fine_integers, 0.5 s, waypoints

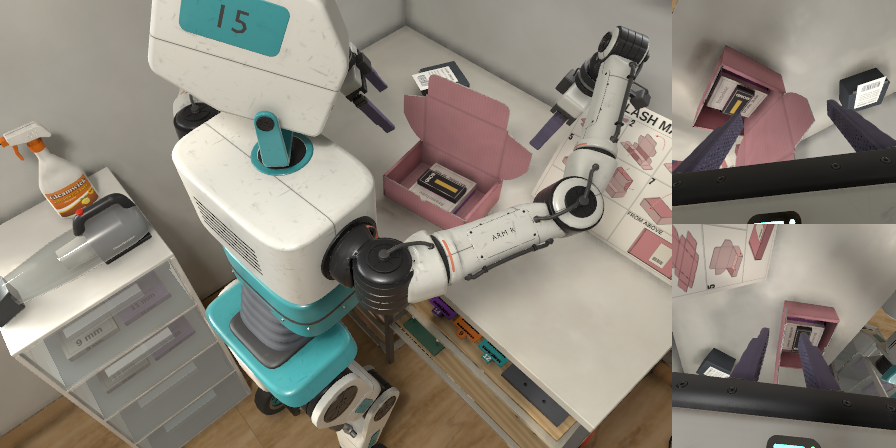R 592 -187 261, -3 34 -94, -100 -8 0, 45. L 483 170 217, 46 -28 -84, 64 77 9, 128. Base. Camera -260 -551 1081, 37 50 -78, 72 -69 -9
59215,-18710,26125,-21229,19512,3809,4479,48257,16994,21742,9092,24147,-1449,12753,0,0,0

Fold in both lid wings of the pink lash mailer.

59207,-18745,26108,-21233,19516,3803,4479,50617,19228,25094,13813,23228,-2381,4753,20,-6,-1
